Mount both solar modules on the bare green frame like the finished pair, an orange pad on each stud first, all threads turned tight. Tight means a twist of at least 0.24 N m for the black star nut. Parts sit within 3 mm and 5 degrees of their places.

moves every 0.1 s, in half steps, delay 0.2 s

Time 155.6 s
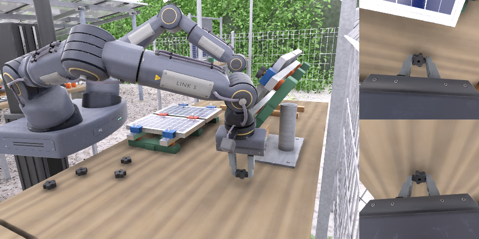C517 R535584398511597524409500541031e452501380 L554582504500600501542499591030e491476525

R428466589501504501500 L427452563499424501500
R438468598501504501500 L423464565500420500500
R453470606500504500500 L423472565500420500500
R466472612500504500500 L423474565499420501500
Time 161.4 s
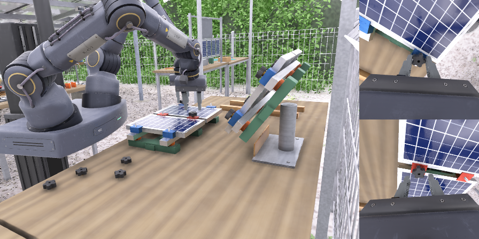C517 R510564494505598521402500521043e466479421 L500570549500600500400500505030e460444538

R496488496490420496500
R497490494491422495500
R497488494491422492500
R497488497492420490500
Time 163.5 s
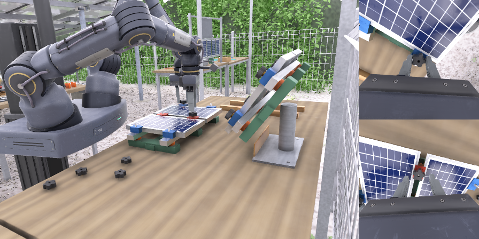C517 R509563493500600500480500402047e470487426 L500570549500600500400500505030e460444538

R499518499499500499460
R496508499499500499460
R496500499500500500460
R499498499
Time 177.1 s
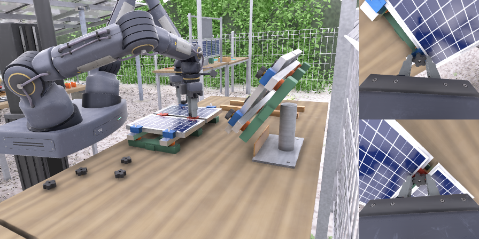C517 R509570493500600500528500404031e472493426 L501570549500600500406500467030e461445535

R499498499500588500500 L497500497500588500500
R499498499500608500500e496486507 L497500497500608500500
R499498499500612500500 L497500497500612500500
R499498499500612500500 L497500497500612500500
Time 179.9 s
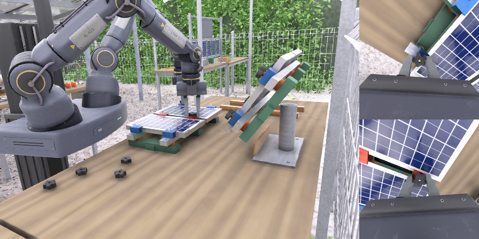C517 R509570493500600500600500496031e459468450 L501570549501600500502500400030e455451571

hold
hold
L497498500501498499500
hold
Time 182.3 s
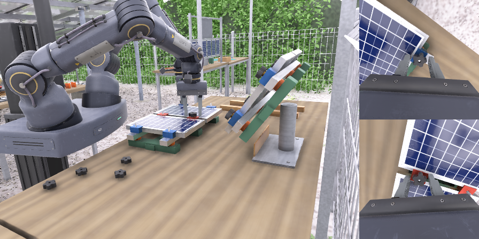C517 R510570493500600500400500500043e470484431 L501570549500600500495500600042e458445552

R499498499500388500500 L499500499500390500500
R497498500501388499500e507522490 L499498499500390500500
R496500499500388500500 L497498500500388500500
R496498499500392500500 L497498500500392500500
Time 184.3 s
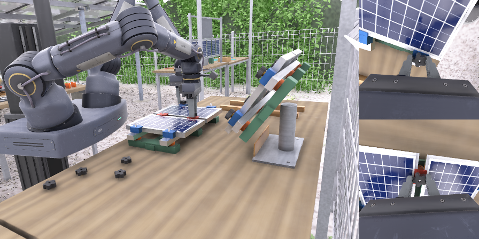C517 R509570493500600500459500409031e471490428 L501570549500600500406500535030e460445543

R499498499500616500500 L497498497500612500500
R497498497500620500500e493482510 L496498499501616499500
R497498497500618500500 L496498499501614499500
R497498497500616500500 L496498499503614500500
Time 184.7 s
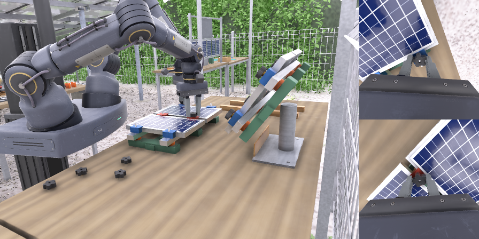C517 R509570493500600500403500474031e470486430 L501570548500600500466500594030e458445551

R497498497500618500500 L496498499503616500500
R497498497500618500500e491480516 L497498500503614500500
R497498497500618500500 L497498500503614500500
R496498499500618500500 L497498500501614499500
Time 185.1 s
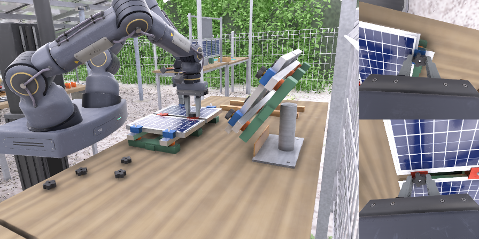C517 R509570493500600500419500558031e468481433 L501570548501600500549500587030e457446557

R496498499499618499500e491482522 L497498500501616499500
R496498499499618499500 L497498500501616499500
R496498499500618500500 L497498500501614499500
R496498499500618500500 L499498499501614499500
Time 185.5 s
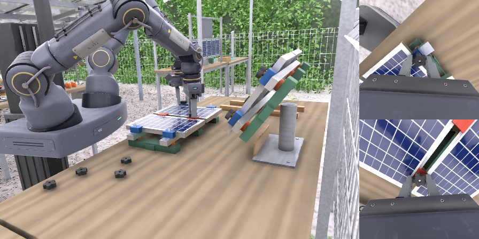C517 R509570493500600500494500600031e466476437 L500570549500600500598500519030e456448562

R497498500500620500500 L499498499501616499500
R497498500500606500500e489486525 L499498499501604499500
R499498499499584499500 L499498499501584499500
R499498499500560500500 L499498499501560499500
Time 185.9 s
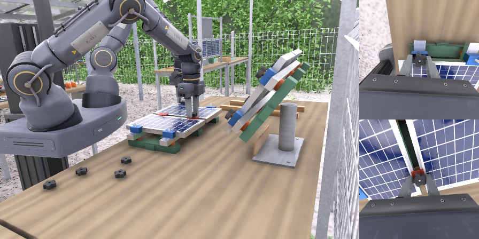C517 R509570493500600500574500567031e463471444 L501570549500600500578500438030e456449567

R497498497500538500500 L497498500500538500500
R497498497500520500500 L496498499500520500500
hold
L496498499
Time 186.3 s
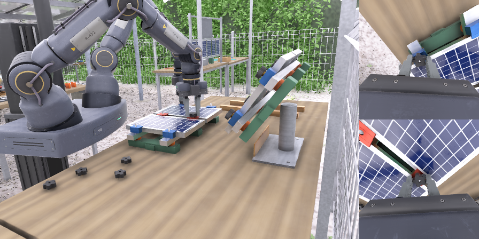C517 R509570493500600500596500529031e461470447 L501570549501600500543500410030e455450569

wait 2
R497498497499502499513 L496498499500502500513
hold
R497498497500502500500
hold
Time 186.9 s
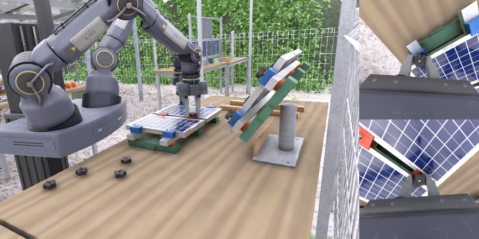C517 R509570493500600500597500524031e461469447 L501570549501600500538500408030e455450569

hold
L499498499
R499488499500500500504 L498488496500498500504
R496472496500498500500 L497472489500496500500
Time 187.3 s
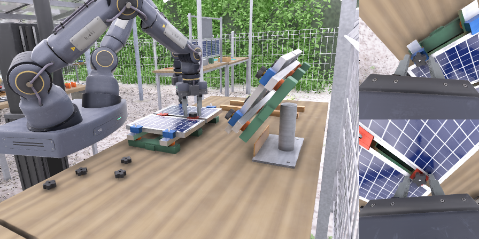C517 R509570493500600500597500523044e461469447 L500570549501600500538500407043e455450569

R482456481500484500500 L488466462500488500500
R459448455500464500500 L478476426500472500500
R441458431500448500500e462452423 L472488397500462500500
R428480416500434500500e461460411 L468496383500458500500
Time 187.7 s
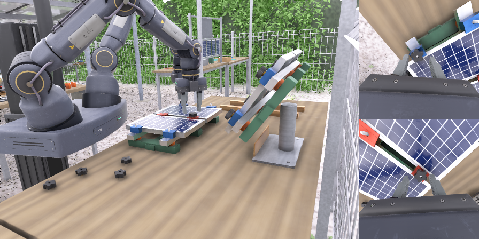C517 R508565491500600500596500528048e458466445 L500566545500600500542500409047e453448568

R423494409500426500500e457466410 L467498379500456500500
R420498409500426500500e452470413 L467498381500454500500
R422500411500428500500 L467500384497456500500
R419500408499426501500 L468500380497454500500
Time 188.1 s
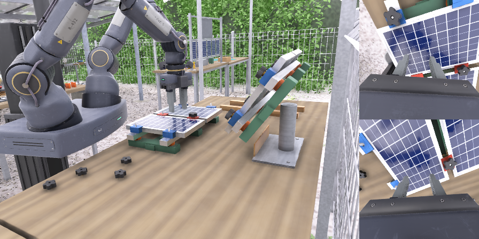C517 R493560474501600500573500569048e449456427 L494565521501600501567500426047e458447558

R420498409499426501500 L468498380500454500500
R422498408499426501500 L465498380500454500500
R423500409499428501500 L468498383497456500500
R420500409499426501500 L470500381497456500500
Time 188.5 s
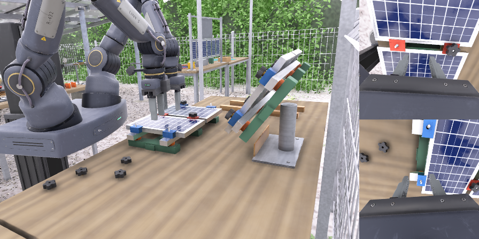C517 R479560457501600500532500595048e436450409 L489565499501600500586500449047e465447542

R422498411500424500500 L468500383500456500500
R423498412500426500500 L467498384500456500500
R423500415499428501500 L469498385497456500500
R425500416499428501500 L470500390497458500500
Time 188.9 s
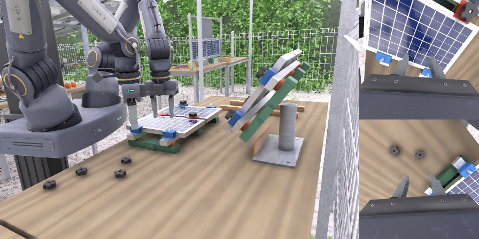C517 R460560434501600500470500595048e416446398 L481565469500600501599500484047e467450521

R431498421499434501500 L473502398499462499500
R432498423499436501500 L474504401499462499500
R434502424500436500500 L474510406499464501500
R434518424500436500500 L479534422499470501500
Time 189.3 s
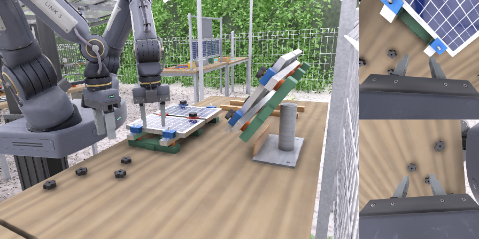C517 R444560415500600500426500568048e395442399 L475565444501600501599499515047e464454502

R437538427497436500500 L484558440499476499500
R447560442497448500500 L490560464499486499500
R466572464499466501500 L495546488
R484562485500482500500e529540429 L499526499
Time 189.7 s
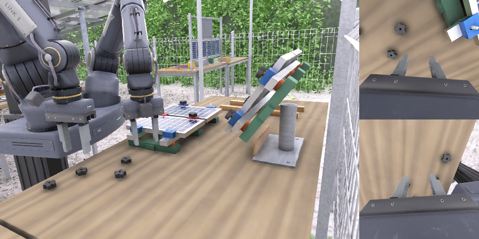C517 R430564397500600500403500526048e388440403 L471573426500600501592499538047e461463485

R494544497499492499500 L500512503
R496526502
R499512501
L499498501500498500500
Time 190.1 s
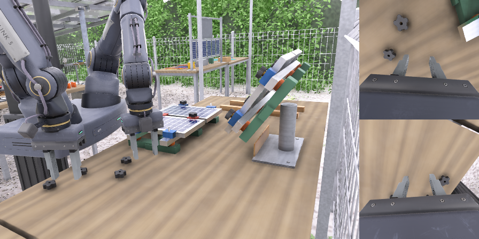C517 R426578392500600500400500510048e394447389 L470580424501600501592499540047e461468481

hold
hold
R500500503
hold
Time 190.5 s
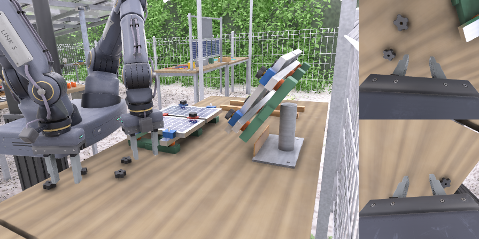C517 R425580392500600500400500510048e395449388 L470580424501600501591499541047e461468481

hold
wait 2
L499498504
R499498504 L499498507
hold
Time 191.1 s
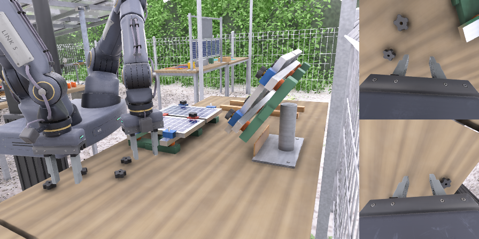C517 R426580392500600500400500510048e396449387 L471580424501600501591499541047e461468481

R499498504
hold
hold
B496501500
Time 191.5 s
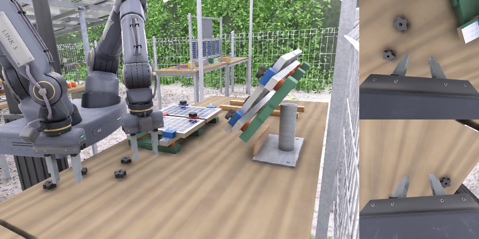C517 R426580392500600500400500510048e396449387 L471580425501600501591499541047e461467481

B485504500
L497498503 B470508500
B460511500
B458511501
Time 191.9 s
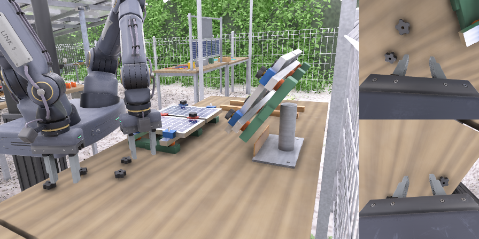C517 R424580393500600500400500510048e393449389 L469580426500600501591500541047e459467483

B466509501
B481505500
hold
hold
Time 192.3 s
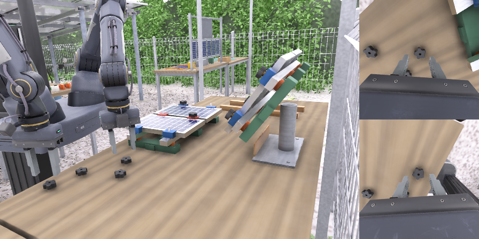C517 R407579403501600500400501510048e379449398 L452579435501600500591499541047e444467491

hold
hold
hold
hold
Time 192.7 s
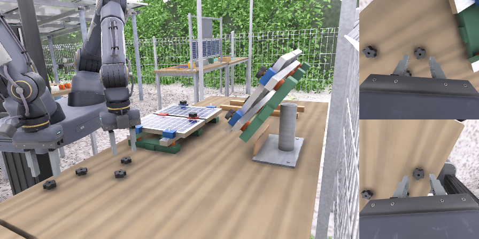C517 R408580403500600500400500510048e377449398 L453580435500600501591499541047e443468492

hold
R500500503 L499500501
R503510503 L500510503
R506520503 L502520504
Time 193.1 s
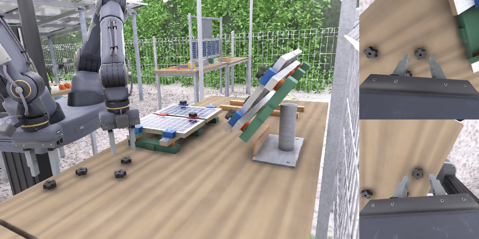C517 R407580403500600500400500510048e377449398 L452580435501600501591499541047e442467492

R504528501 L502528504499502501500
R501530501 L500532503
R499526501 L500526503
R499518501500500500460 L500516503500500500460
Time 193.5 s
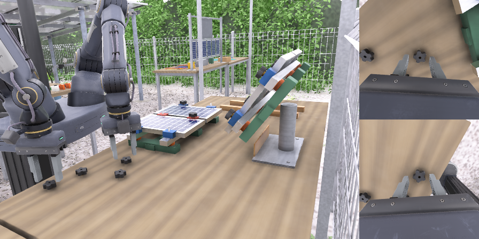C517 R408585403500600500400500510048e382452394 L453585436500600500592500540047e444470491

R497508503500500500460 L500508503500500500460
R499500504500500500460 L500502503500500500460
hold
L497498503500500500461
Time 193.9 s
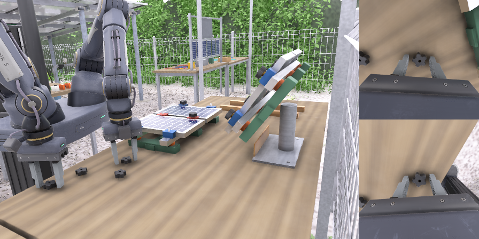C517 R408588403500600500400500509048e386456391 L453588436500600500592500540046e444473489

R499500501500500500468
L499496501
L500480503
R499496501 L503458506499496499500
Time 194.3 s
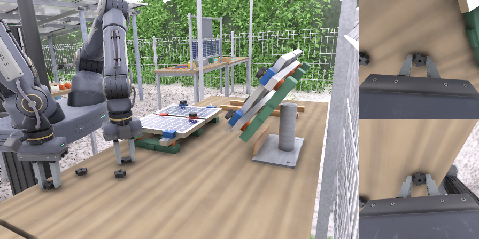C517 R408588403500600500400500509031e386456391 L453588436500600500592500540030e444473489

R502484507500496500500 L512430519499484499500
R509468517500488500500 L526414537500472500500
R528460544499470501500 L547422558501454501500
R547456570500452500500 L563440576501438501500
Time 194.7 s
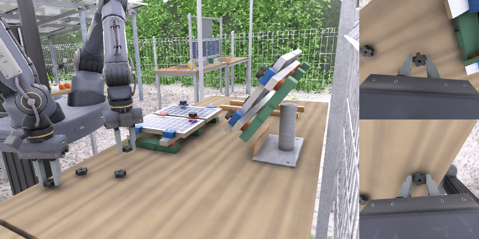C517 R409587403500600501400500508031e385454392 L454580437500600500589500545030e443466493

R558456585500440500500 L571462588500428500500
R560456589500436500500 L574476594500424500500
R560456589501438499500 L574480591500424500500
R561456587501438499500 L574482591501424499500
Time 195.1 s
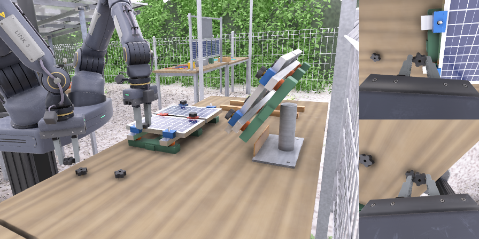C517 R418578416500600500403500476031e386450398 L467566453500600500562500579030e444456507

R561456587500436500500 L576482592501424499500
R563456589500436500500 L576482592500424500500
R563456592501436499500 L577480594500422500500
R561456590501436499500e565524505 L577480594500424500500
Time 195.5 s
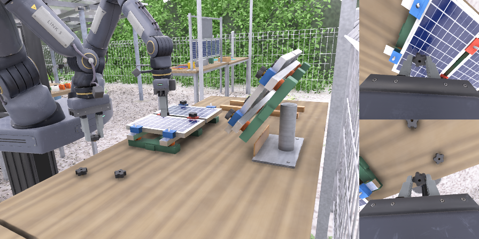C517 R431568435500600499426499433031e394450401 L483562473500600500508500600030e445452517

R560456589500438500500 L574480591500426500500
R563456589500438500500 L574480594500422500500
R557460581500442500500 L577482594501422499500
R547466570501450501500 L577482594501424499500
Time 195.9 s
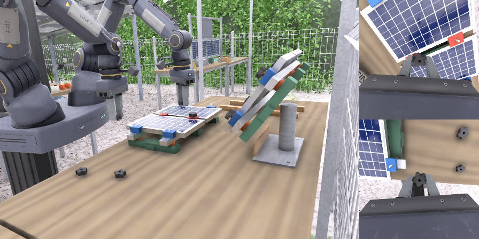C517 R445558455500600499466499406031e409454403 L500558493500600500452500587030e448451525

R534484552501462499500 L576480592500424500500
R522502533501476499500 L573480590500424500500
R509506517 L568482583501430499500
R502504504500498500500 L559486572501440499500
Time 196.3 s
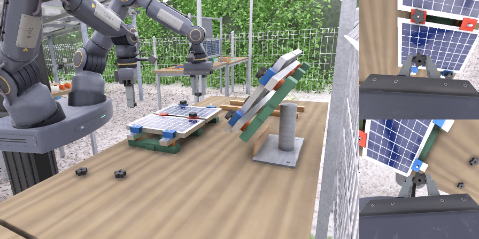C517 R455552470500600500503500400031e422460409 L517554514500600500411500546030e453453529

L541498553500456500500
L526510534500472500500
L512510516501486499500
L502506504
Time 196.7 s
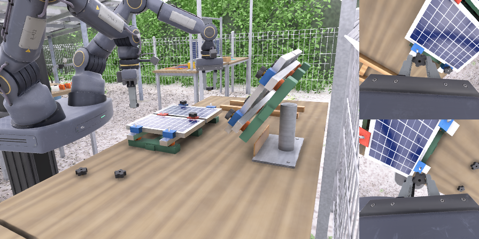C517 R457553473500600500508500400031e424461410 L531553530499600500400499499030e459459532

hold
hold
hold
hold
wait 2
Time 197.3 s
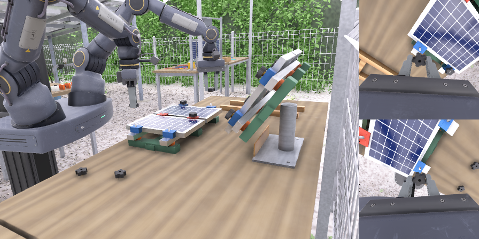C517 R457553472500600500508500400031e424461410 L532554532500600500400500495030e461461532

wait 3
R497500497 L497498497
hold
hold
L497498500
hold
R497502500 L497500500
R497518500 L497516500499500499500
R497536500501500499500 L494534500
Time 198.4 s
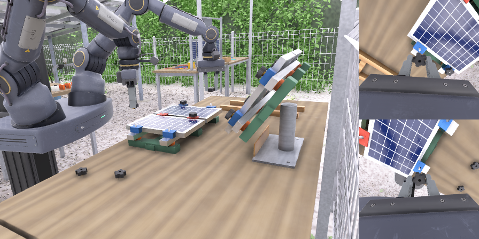C517 R457553472500600500508500400031e424461409 L532554531500600500400500495030e461461532

R497544500 L496542499
R497542500 L499538499
R499534501 L497532500
R499524501 L499522501
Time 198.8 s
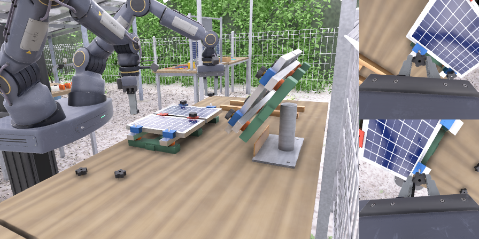C517 R456560472500600500508500400031e427464410 L531560531500600500400500495030e462463532

R497520500 L499518501
R499518499 L497518500
R499516499 L497516500
R497512500 L499512499
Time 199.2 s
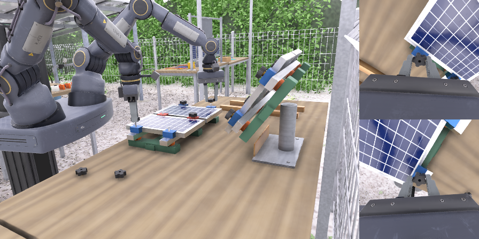C517 R457566472500600500508500400031e430466411 L531566531500600500400500495030e465465531

R497506500 L497506500
hold
R497500500 L497498500
hold
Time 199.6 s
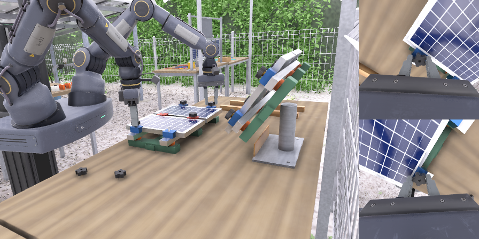C517 R457569472500600500508500400031e432468411 L531569531500600500400500496030e466467531

R497500500500508500500 L497498500500508500500
R499500501500546500500e500496506 L497498500500546500500
R500500500500588500500 L499498499500588500500
R500500500500608500500 L497498497500608500500
R500500500500610500500 L497498497500610500500
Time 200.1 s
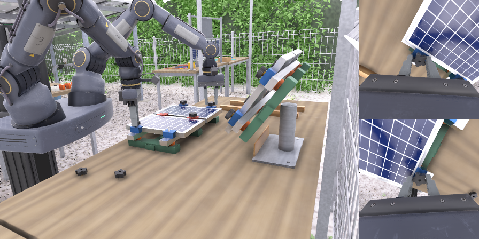C517 R457569472500600500493500400031e432467412 L531570531500600500401500510030e466467532

R500500500500610500500 L496498499500610500500
R500500500500612500500 L496498499500612500500
R499500499500612500500e493482523 L497498500500612500500
R499500499500610500500 L497498500500610500500
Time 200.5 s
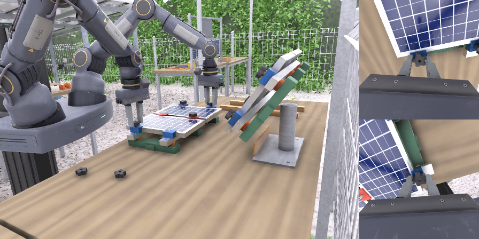C517 R457569472500600500422500438031e429461418 L531570531500600500440500580030e467466539

R499500499500610500500 L497498500501610499500
R499500499500612500500 L497498500500612497500
R499500499500610500500 L497498500500610500500
R499500499501610499500 L497498500501610499500
